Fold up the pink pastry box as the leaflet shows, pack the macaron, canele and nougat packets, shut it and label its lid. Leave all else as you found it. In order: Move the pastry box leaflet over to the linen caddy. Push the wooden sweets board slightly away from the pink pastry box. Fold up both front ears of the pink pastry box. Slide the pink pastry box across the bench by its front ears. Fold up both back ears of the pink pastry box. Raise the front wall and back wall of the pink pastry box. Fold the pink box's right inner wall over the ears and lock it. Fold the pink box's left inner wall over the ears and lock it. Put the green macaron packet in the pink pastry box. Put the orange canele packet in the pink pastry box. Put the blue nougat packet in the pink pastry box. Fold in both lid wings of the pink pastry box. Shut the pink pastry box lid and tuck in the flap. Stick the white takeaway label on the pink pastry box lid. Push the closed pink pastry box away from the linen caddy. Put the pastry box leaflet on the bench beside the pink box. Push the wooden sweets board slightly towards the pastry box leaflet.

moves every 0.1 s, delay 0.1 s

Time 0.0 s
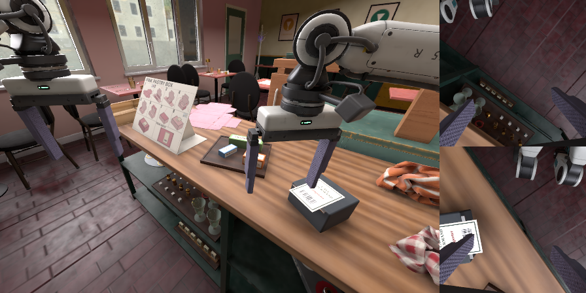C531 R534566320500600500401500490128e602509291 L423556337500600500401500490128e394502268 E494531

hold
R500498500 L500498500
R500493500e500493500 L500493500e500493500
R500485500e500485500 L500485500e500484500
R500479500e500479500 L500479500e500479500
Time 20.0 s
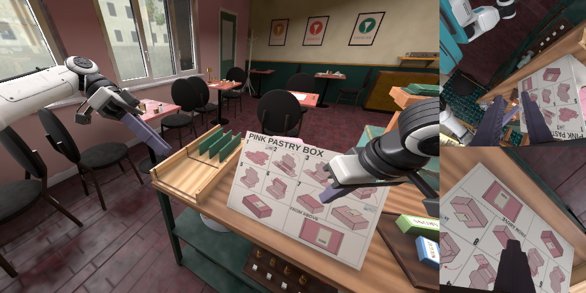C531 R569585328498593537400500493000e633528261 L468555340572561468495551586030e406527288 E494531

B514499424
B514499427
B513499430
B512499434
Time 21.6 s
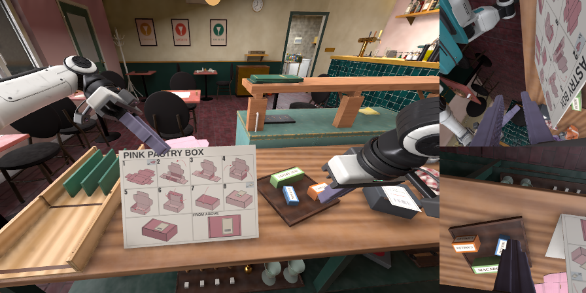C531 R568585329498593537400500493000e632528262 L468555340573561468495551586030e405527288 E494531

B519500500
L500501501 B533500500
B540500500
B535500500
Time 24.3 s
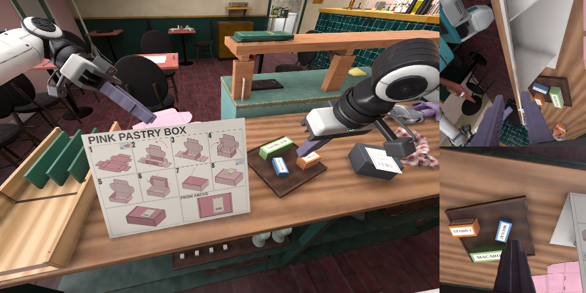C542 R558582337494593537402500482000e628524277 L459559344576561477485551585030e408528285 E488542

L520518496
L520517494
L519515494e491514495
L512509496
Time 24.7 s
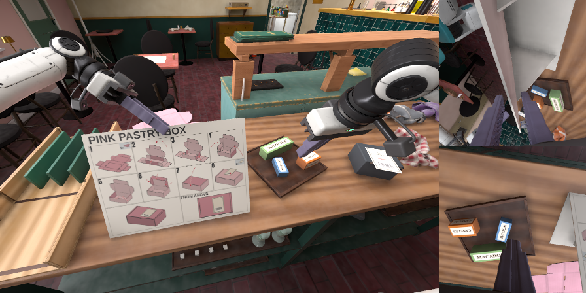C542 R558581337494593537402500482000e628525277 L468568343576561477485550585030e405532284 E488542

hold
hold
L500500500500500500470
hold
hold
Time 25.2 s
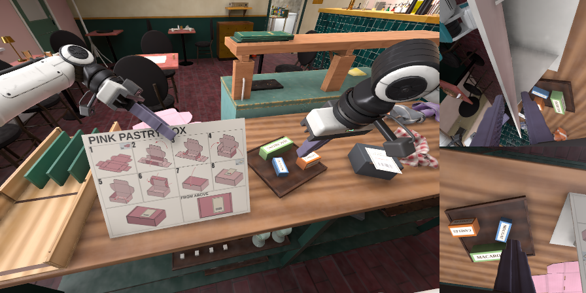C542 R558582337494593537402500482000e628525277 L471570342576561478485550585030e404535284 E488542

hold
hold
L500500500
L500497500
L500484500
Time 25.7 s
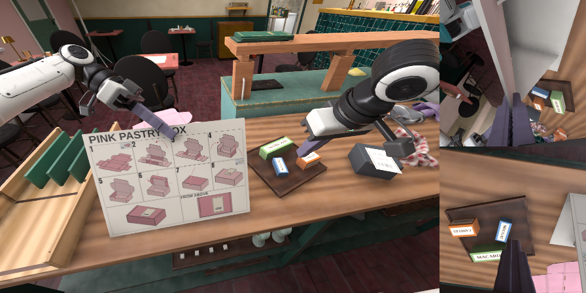C542 R558582337494593537402500482000e628525277 L471570342576561478484550585003e404535284 E488542

L500469500
L500462500
L500462500
L498462500500499499500e505480498
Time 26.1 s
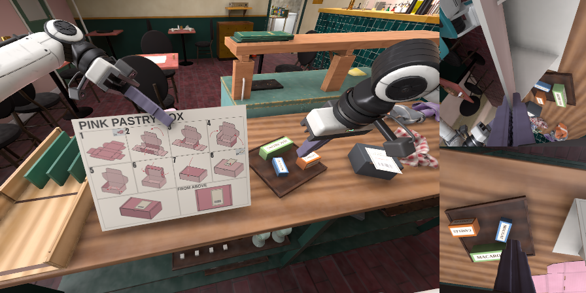C542 R558582337494593537402500482000e628525277 L470558342575562478484550585003e406530284 E488542

L494464497500497499500
L480474489500491500500
R497502502500499500500 L466485482500486500500
R484512512498496499500 L456493477500483499500
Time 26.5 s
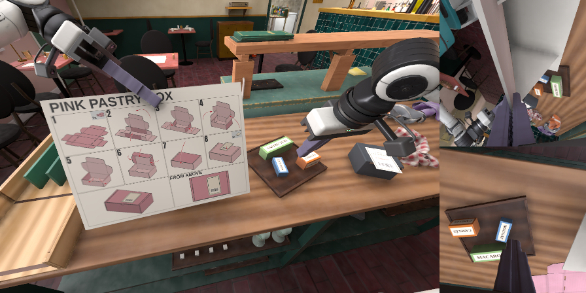C542 R557582337493593537402500482000e628524277 L462544338578562488473549583003e395523276 E488542

R472522523496492498500 L455497475499482499500e447504446
R467528529495490498500 L454500476499482499500e455503442
R466529529495490499500 L454501475499482500500
R466528529496490499500 L454500475499482500500
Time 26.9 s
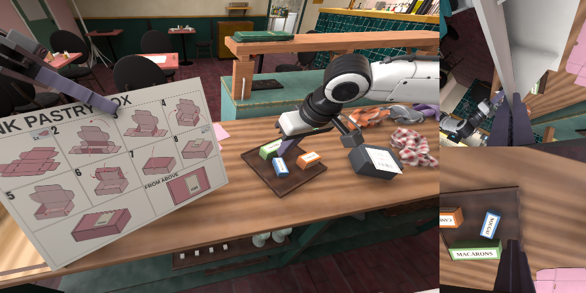C542 R546591347492595530404501471000e619520289 L445544329579561508454549574003e378525257 E488542

R466528529496490499500 L454499475499483500500
R466528529496490499500 L453499476499483499500
R467529527496490499500 L453500476499482499500
R474531522497492499500e464511523 L453500475499482500500
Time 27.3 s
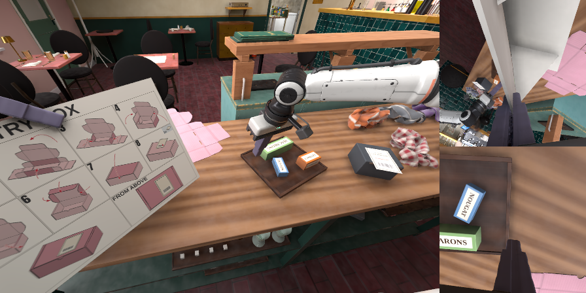C542 R531604359490597522410500457000e603521304 L425544318573561529435550558003e367529232 E488542

R482532517498495499500 L453499475500482500500
R492532510499497500500 L454499475500482499500
R498532504 L453499475500482499500
R502531502 L453499475499482499500
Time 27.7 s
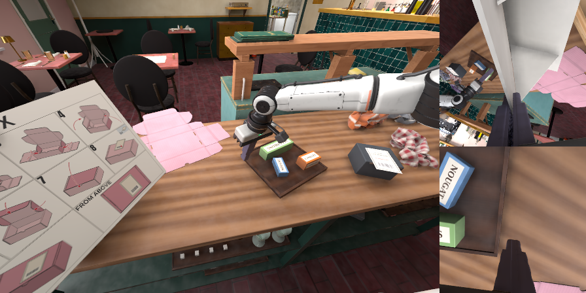C542 R525618365490598517413500450000e590527312 L404544308562561549422550537003e366535209 E488542

R503528502501500500500 L452499475499482499500e507514464
R506517503e501506500 L452500475500482500500e510515468
R509506505e503500499 L452499475500481500500e509515472
R508500504 L452499474500482499500
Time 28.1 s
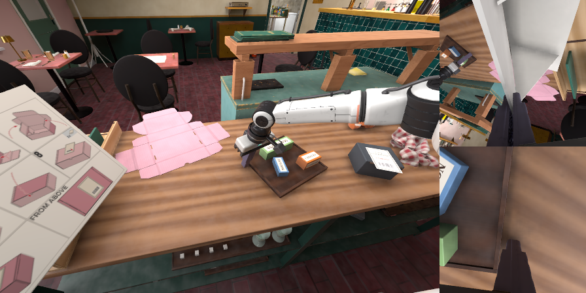C542 R527627367490598518413500450000e590533313 L380544295543561566414549511003e370542190 E488542

R503500501 L451500473500482499500
L451500474500481499500
L455500475500483500500
L473499485500490500500
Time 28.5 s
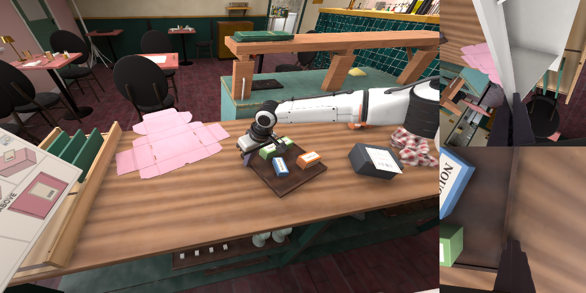C542 R528627367490598518413500450000e590533313 L361544285526561574414550489003e373545182 E488542

L491499495
L500500501500499499500
hold
L501499500
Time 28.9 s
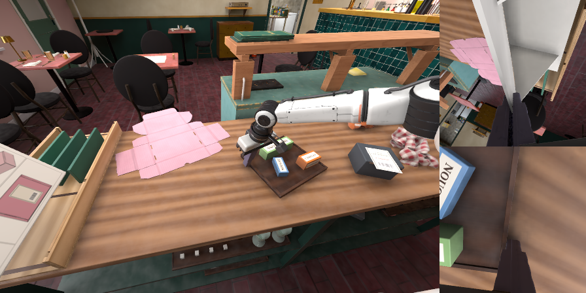C542 R528627367490598518413500450000e590532313 L356544283521561576415550484003e375546180 E488542

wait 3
L501499500
hold
hold
L500499500501500499500
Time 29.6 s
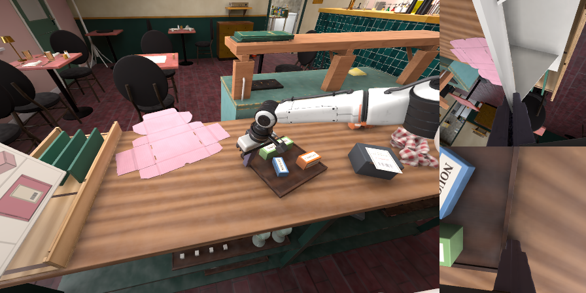C542 R528627367490598518413500450000e590532313 L357544283521562576415550484003e375546180 E488542

hold
L500507501
L499521503e504505494
L498531504e505507493
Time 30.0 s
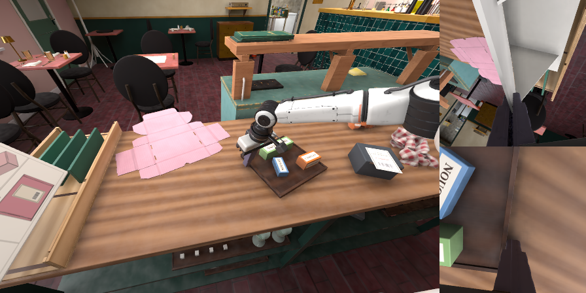C542 R528627367490598518413500450000e590532313 L357546283522561576415550484003e375546179 E488542

L497534504e505506493
R502500500 L498533504e504505495
R505500501 L498530503
R507500501 L499524502
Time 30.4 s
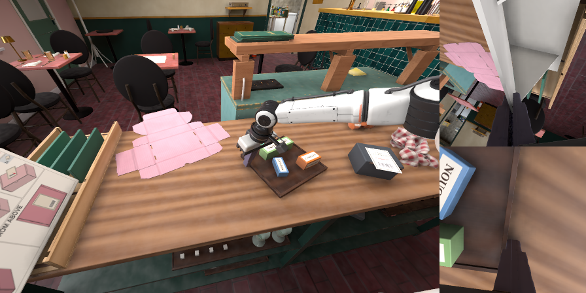C542 R528627367490598518413500450000e590533313 L355561285522560577415550484003e378550175 E488542

R509500501 L500518501
R507500500 L501510500
hold
hold
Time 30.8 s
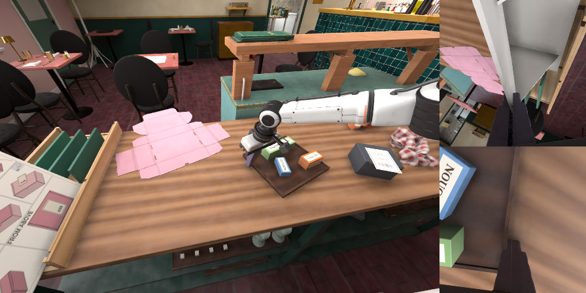C542 R531627368490598518413500450000e592533312 L355568286522561576415550484003e379551174 E488542

hold
L500501500499500500520
hold
hold
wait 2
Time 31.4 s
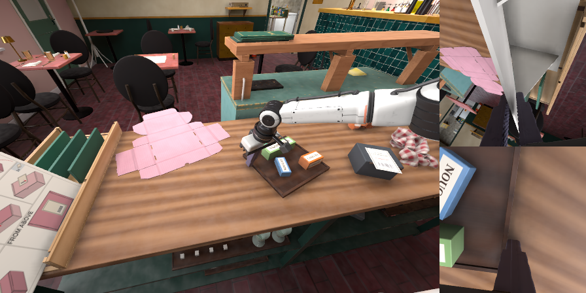C542 R531627368490598518413500450000e592533312 L355568286522561576415550484023e379550174 E488542

hold
R503501501 L498492492
R509501501 L493480476
R514501501 L491469469
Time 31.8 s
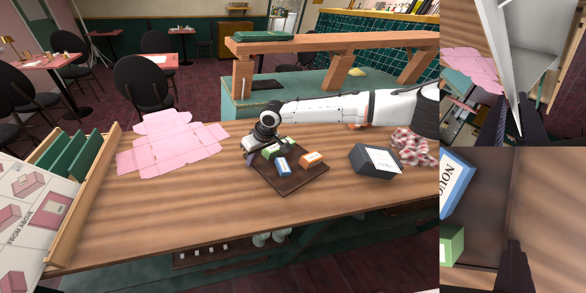C542 R532627368490598518413500450000e593533312 L354566283522561576415550484023e379550174 E488542

R514501500 L493462473
R508496499 L497461487
R497488496 L501463505499500501500e487492518
R489478494 L506473526497499503500
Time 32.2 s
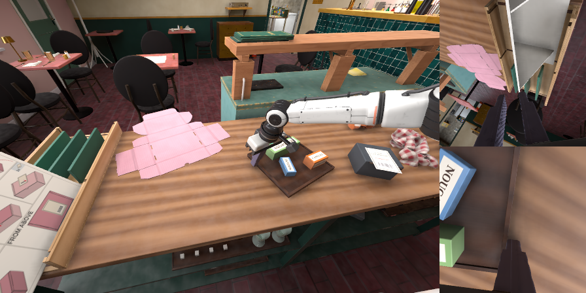C542 R535625367490598518413500450000e596532310 L352548275521562576415549483023e377548176 E488542

R488471494 L511490545495498504500
R486471499501500501500 L514501556495497504500
R481475507502500501500e490489503 L515504558495497504500
R476483513503500502500e482491507 L515505558495497505500
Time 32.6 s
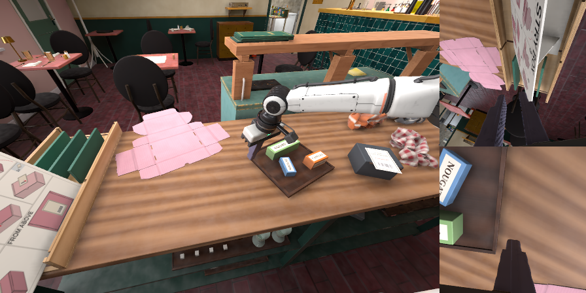C542 R529613367489597520413500450000e594527311 L358546297515569571413543477023e370541190 E488542

R473491519504500502500 L515506558496497505500
R473497522504501503500 L518508555496497505500
R473498523505501503500 L522513552495497505500
R472498523505500503500 L527519548495497505500
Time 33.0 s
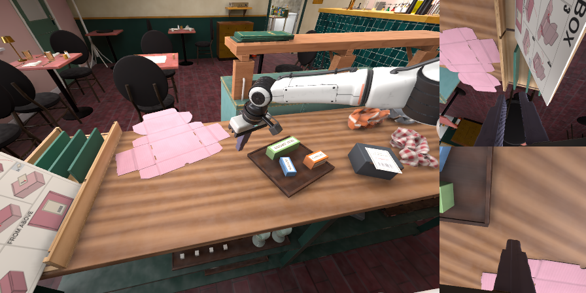C542 R519611375486596525413500451000e587526314 L365549318507574567411535471023e366536205 E488542

R472497524505500503500 L531525542495497505500
R473497523505500503500 L535531535495497505500
R472497523506500503500e475503505 L538534529496498505500e503496532
R472498523506501503500 L539537525496498504500
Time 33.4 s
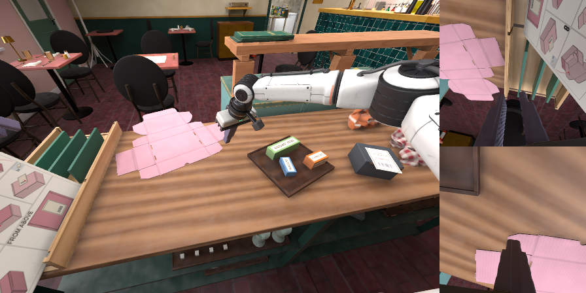C542 R505609386482593533413500451000e573529317 L381563337498580559410524464023e366533228 E488542

R473497523505501503500 L539536523496497504500
R473497523505500503500 L540538523495497504500
R473497523505500503500 L540538523495498504500
R479497518505501502500 L539538523495498504500e518502544
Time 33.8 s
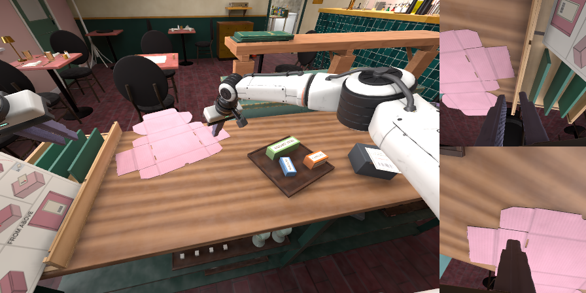C542 R494608395478590538412500452000e564532319 L396577347491584554410517459023e369533241 E488542

R490499508 L539537523495497504500
R498499502 L540536523496498505500
L541537522496498505500
L540538522495498504500
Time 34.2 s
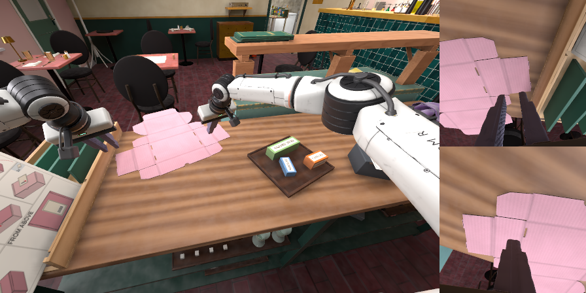C542 R490608398478588541412500453000e558534319 L414594357483587547411507455023e379535261 E488542

L539538523495498504500e542510543
L530528518497498503500
R500500500 L515512508
hold
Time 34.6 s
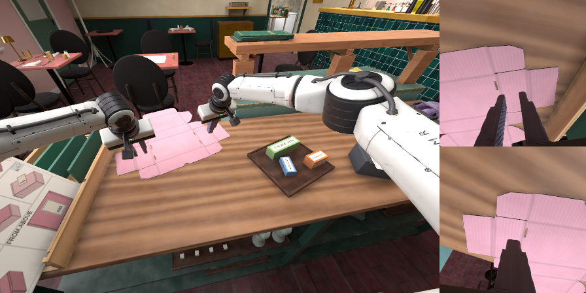C542 R490608398478588541412500453000e558534319 L428607365477588541412500452023e396539278 E488542

hold
hold
hold
R501519501 L501519501500500500478
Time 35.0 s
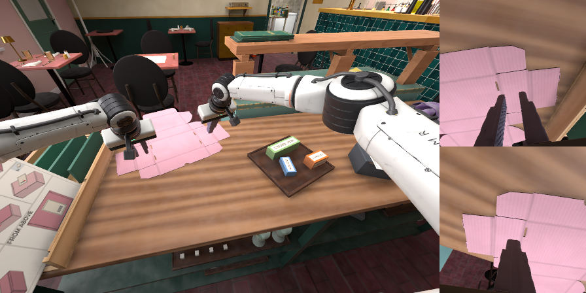C542 R490608398478588542412500453000e558534319 L428607365478588541412500452023e396540279 E488542

R503538501e495517501 L503538501
R503544501 L503544501
R502536501 L502536501
R501526500 L501526500
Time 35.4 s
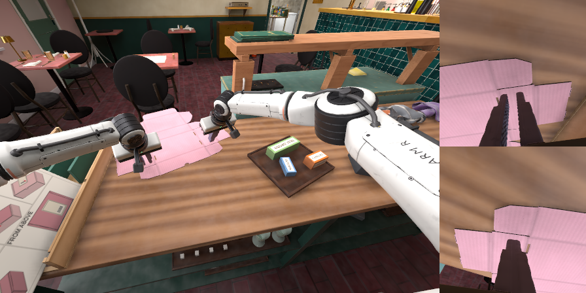C542 R491622399478588541412500453000e556540319 L429622365477588541412500452003e398546280 E488542

R501515501 L500515500
R500506500 L500506500
R500503499
hold
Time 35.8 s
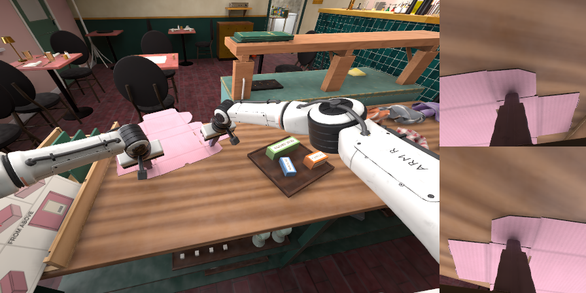C542 R491628399478588542412500453000e555545319 L429628366477588542412500452000e400550280 E488542

hold
R502504493 L501504495499501500500
R504506485499501500500 L502505489499502500500
R507506476499503500500 L503505482499502500500
R509506469499503499500e521485501 L504506477499503500500
